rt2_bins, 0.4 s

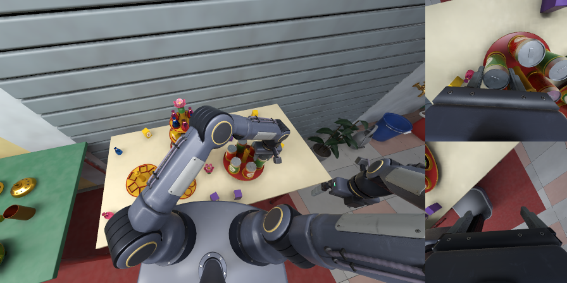R 177 -440 219, 0 0 -100, -32 -95 0, 110. L 395 -248 119, -1 0 -100, -1 100 0, 53. Base. Head 0 56. Camera 43 -3 795, 56 0 -83, 0 -100 0

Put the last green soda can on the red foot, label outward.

0 128 128 128 128 128 128 0 128 128 114 128 128 128 144 128 128 128 128 128
